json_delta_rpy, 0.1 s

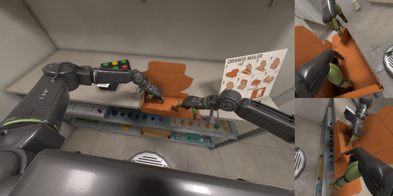R 385 -165 911, 1 -1 -100, 51 86 0, 72, tips 15 -12 123, 15 106 123, 6 44 74, -10 40 67, -21 39 60. L 457 10 876, 0 -1 -100, -7 100 -1, 56, tips 15 4 124, 16 -92 126, 6 -44 73, -10 -41 65, -22 -39 59. Base. Head 8 54. Camera 92 10 1408, 59 8 -80, 14 -99 0

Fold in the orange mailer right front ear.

{"right": {"position": {"x": 5.8, "y": -16.0, "z": 2.3}}, "left": {"grip": 0.55}}
